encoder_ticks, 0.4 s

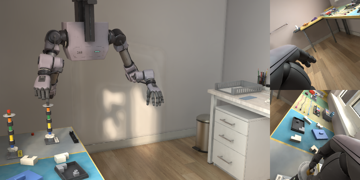R joints 19 13 118 2 -102 20, 510 -356 976, -2 1 -100, 94 -33 -2, 5, tips 15 32 124, 22 60 126, 5 44 68, -12 41 61, -27 38 55. L joints -23 27 130 20 -53 19, 402 307 861, 21 -17 -96, -97 4 -22, 96, tips 15 12 123, 26 -105 124, 5 -106 125, -16 -106 122, -40 -102 103. Torso joints 525. Base. Camera 2037 -574 1379, -88 41 -22, 42 91 0
2263,2201,3385,2069,882,2276,5,15,32,124,22,60,126,5,44,68,-12,41,61,-27,38,55,1782,2359,3530,2279,1449,2261,96,15,12,123,26,-105,124,5,-106,125,-16,-106,122,-40,-102,103,525,0,0,2048

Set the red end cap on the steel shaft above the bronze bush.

2264,2201,3385,2069,882,2276,12,15,27,124,22,66,126,5,44,72,-12,40,64,-27,38,57,1782,2359,3530,2279,1449,2261,96,15,12,123,26,-105,124,5,-106,125,-16,-106,122,-40,-102,103,525,0,0,2048
